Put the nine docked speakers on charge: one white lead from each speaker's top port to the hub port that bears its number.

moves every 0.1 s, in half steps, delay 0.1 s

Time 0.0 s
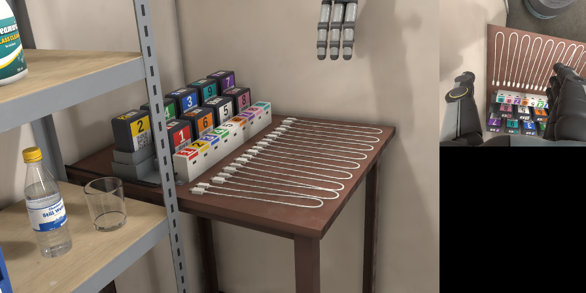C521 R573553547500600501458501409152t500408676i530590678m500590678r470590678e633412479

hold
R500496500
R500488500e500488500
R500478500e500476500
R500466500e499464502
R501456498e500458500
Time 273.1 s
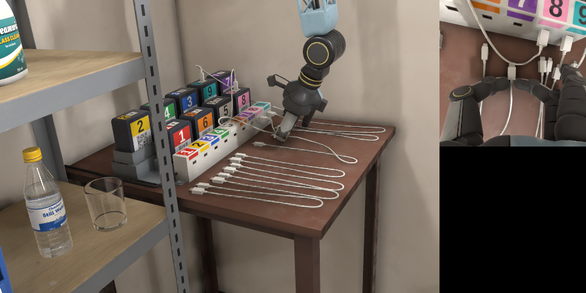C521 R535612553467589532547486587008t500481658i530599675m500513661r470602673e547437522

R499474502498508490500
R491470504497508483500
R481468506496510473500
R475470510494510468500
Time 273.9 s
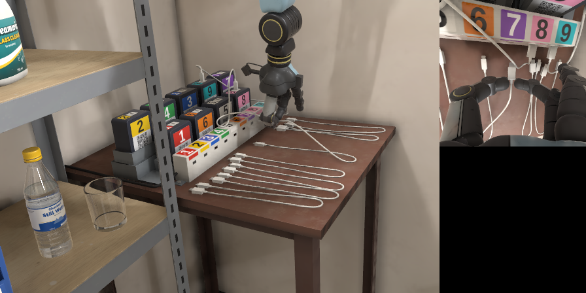C521 R529601556500597523550480584008t500481659i530598675m500512661r470598675e534424507

R470478516472508475500i500497501m500479486r500497501
R471480519470506479500
R471486519476506486500
R473492518484504492500
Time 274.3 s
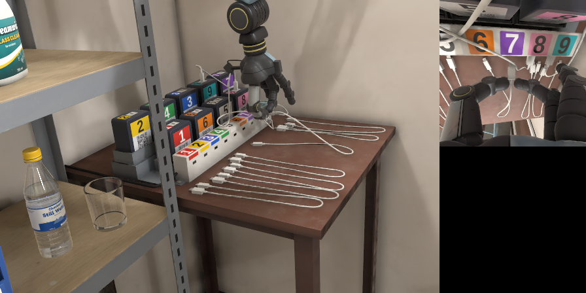C521 R523598559515599506552487584008t500481659i530595676m500512661r470596676e539426512

R475492514491502500500t500513492i500499500m500481488r500498501e523510525
R479488514496500507500t500509495i500498501m500486492r500497501
R483490512500498513500t500507496m500489494r500498501
R486494511504498515500
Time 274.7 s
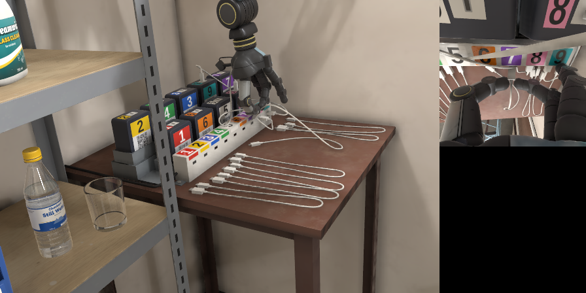C521 R519596562514599502553491584008t500481659i530594677m500512661r470594677e542427516

R485496508504498513500t500509495i500501500m500487492r500501500
R489496508506500510500t500510494i500501499m500485491
R494498504504500506500t500508496m500489494
R498500499
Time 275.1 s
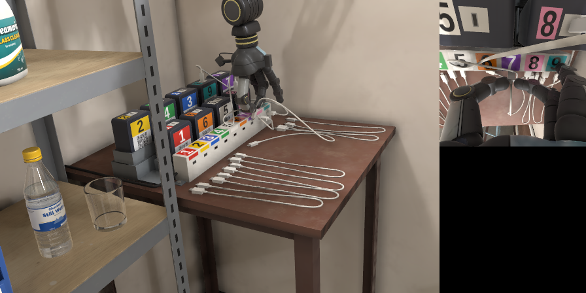C521 R516595563506600505552493585008t500481659i530594677m500512661r470594677e546424518

R510500494503500504500
R520498487507500508500
R526496484516498517500
R524498483524498523500
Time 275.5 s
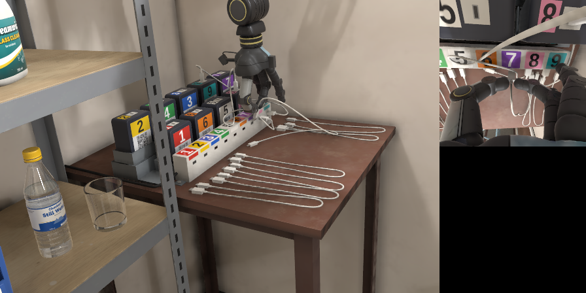C521 R519595561499599510552492585008t500481659i530594676m500512661r470594677e547421517

R521500484527496527500t500508495m500488493
R521502484528496529500t500509494m500486491
R523502485527496531500t500511493i500501500m500484490
R523504485525496530500t500512493m500482489
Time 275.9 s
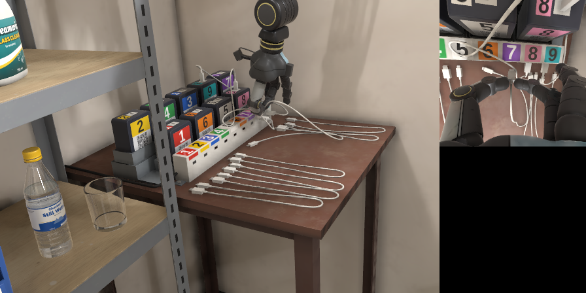C521 R522595559482595526552487584008t500481659i530594676m500512661r470594677e547418516

R523506485524494532500t500513492m500480487
R521508486524494532500t500514491m500479486e522540531
R523510485522496536500e530554539
R519512485520494537500
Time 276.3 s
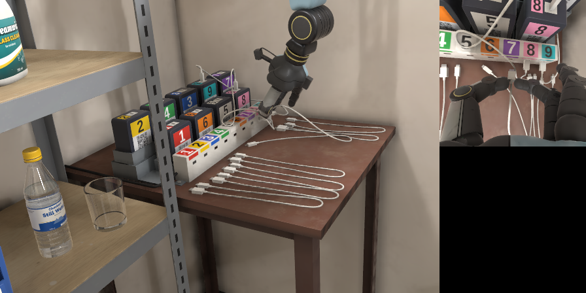C521 R526596556459581541552484584008t500481659i530595676m500512661r470594677e551425522

R520516487517494538500
R518518491517494538500
R515522492517496538500
R512524490516496539500
